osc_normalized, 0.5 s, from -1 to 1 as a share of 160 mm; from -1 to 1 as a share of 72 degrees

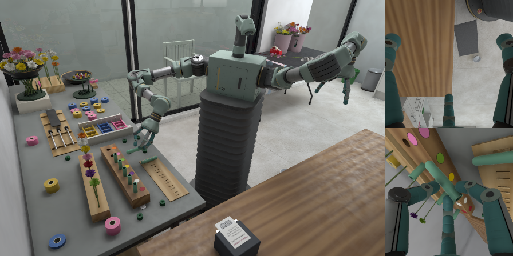R 518 -304 113, 64 -17 -75, -2 97 -24, 22, tips 0 -25 147, 19 9 148, -9 4 145. L 47 503 406, 0 0 -100, 0 -100 0, 142, tips 0 82 147, 71 -41 147, -71 -41 147. Base. Camera 1363 370 858, -78 -36 -51, -44 90 4

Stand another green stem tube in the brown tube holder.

[0.233, -0.541, 0.262, 0.536, -0.141, -0.443, 0.91, 0.000, 0.000, 0.000, 0.000, 0.000, 0.000, 0.000, 0.000, 0.000, 0.000, -0.002, 0.001, 0.000, 0.000, 0.000, -1.00, 0.000, 0.000, 0.000, 0.000, 0.000, 0.000, 0.000, 0.000, 0.000, 0.000, 0.000, 0.000]
